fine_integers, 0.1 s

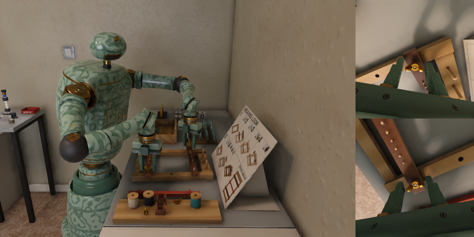R 420 -241 60, 0 0 -100, 99 12 0, 41. L 531 29 60, 0 0 -100, 95 -33 0, 41. Base. Camera 797 -1134 602, -26 91 -32, 96 27 1
41989,-24101,5974,20882,23459,39,4090,53090,2910,5961,-25552,-18224,-64,4091,0,0,0

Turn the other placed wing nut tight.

42044,-24111,5919,13982,28137,38,4090,53147,2900,6001,-19849,-24291,-44,4091,-5,-2,-5
